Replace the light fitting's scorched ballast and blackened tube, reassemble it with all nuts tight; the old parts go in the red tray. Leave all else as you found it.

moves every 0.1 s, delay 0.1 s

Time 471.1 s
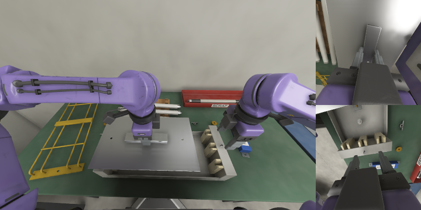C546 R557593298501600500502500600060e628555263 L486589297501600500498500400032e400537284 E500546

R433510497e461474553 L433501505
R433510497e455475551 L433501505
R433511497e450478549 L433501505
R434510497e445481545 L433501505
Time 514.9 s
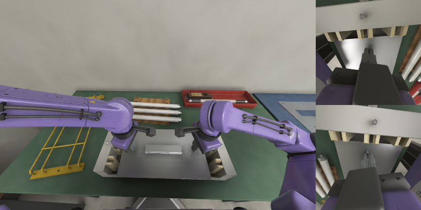C546 R540609295500600500512500401003e619580283 L475609297500600500541500591003e407516264 E500546

R500500500500562500500 L500500500500562500500
R500500500500567500500 L500500500500567500500e479528522
R500500500500568500500 L500500500500568500500
R500500500500568500500e503482495 L500500500500568500500e483529520
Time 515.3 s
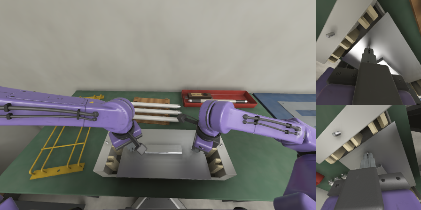C546 R540609295500600500448500414003e620576282 L475609297500600500589500546003e402523270 E500546

R500500500500568500500 L500500500500568500500
R500500500500569500500 L500500500500568500500e487529518
R500500500500569500500 L500500500500568500500
R500500500500569500500e501484495 L500500500500568500500e490527515
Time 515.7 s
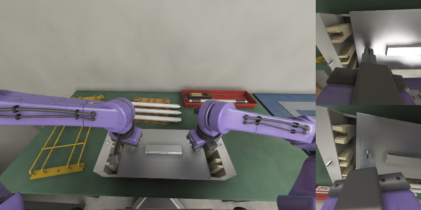C546 R540609295500600500402500480003e621569280 L475609297500600500594500466003e396532276 E500546

R500500500500568500500 L500500500500568500500
R500500500500568500500 L500500500500569500500e493525512
R501500500500568500500 L500500500500569500500
R501500500500569500500e500486495 L500500500500569500500e495525511
